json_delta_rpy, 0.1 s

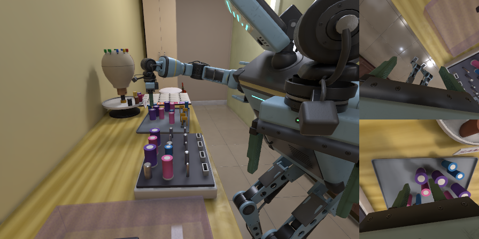R 521 -512 115, 0 0 -100, -11 -99 0, 49. L 404 331 219, 0 0 -100, 47 -88 0, 110. Base. Camera 619 498 414, -23 -90 -38, -97 26 -2

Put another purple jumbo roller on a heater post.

{"right": {"position": {"x": -0.1, "y": -1.9, "z": -6.2}}}
